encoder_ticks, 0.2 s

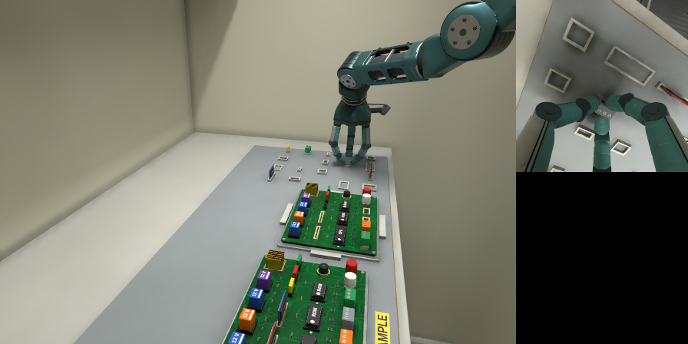R joints 53 31 47 -38 -56 -113, 334 -432 35, 0 0 -100, 26 97 0, 12, tips 0 -13 152, 13 7 152, -13 8 153. Torso joints 826. Base. Camera 560 524 388, 1 -92 -38, -100 -1 0
2652,2399,2581,1621,1406,763,12,0,-13,152,13,7,152,-13,8,153,826,0,0,2048

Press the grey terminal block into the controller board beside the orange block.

2652,2398,2582,1622,1406,762,1,0,2,144,-9,-5,139,9,-5,139,826,0,0,2048
